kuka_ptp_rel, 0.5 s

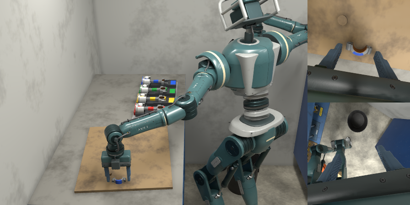R joints 113 92 -94 131 102 -105 40, 292 -370 183, 0 -1 -100, 0 -100 1, 80. L joints 95 125 -103 52 92 -82 -107, -42 782 37, 0 0 -100, -57 -82 0, 71. Torso joints 393. Base. Camera -1112 1315 1025, 73 -49 -48, -58 -82 -4

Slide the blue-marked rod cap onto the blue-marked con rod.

L: PTP_REL {A1 0.88, A2 -0.09, A3 -1.25, A4 -0.29, A5 -0.03, A6 0.70, A7 -0.12}
